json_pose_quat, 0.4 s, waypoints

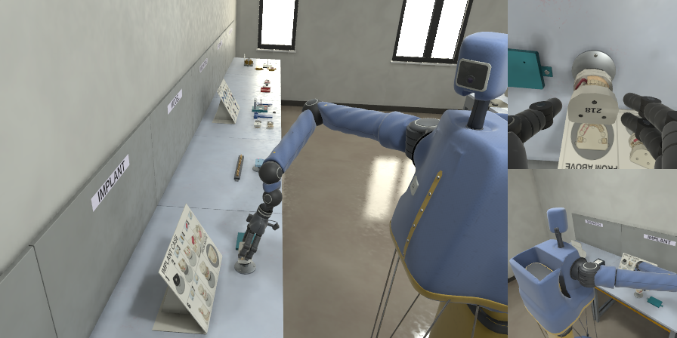R 681 -291 107, 37 2 -93, -4 100 1, 84, tips 0 -54 177, 15 52 178, -15 53 178. Base. Camera 607 1045 1139, 3 -89 -45, -100 -6 4
{"arm": {"position": [0.681, -0.291, 0.107], "rotation": [0.190, -0.018, 0.982, 0.007], "gripper": 0.084, "thumb": [0.000, -0.054, 0.177], "index": [0.015, 0.052, 0.178], "middle": [-0.015, 0.053, 0.178]}, "base": [0.000, 0.000, 0.000]}

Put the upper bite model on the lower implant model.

{"arm": {"position": [0.681, -0.291, 0.115], "gripper": 0.085, "thumb": [0.000, -0.055, 0.177], "index": [0.015, 0.053, 0.178]}}
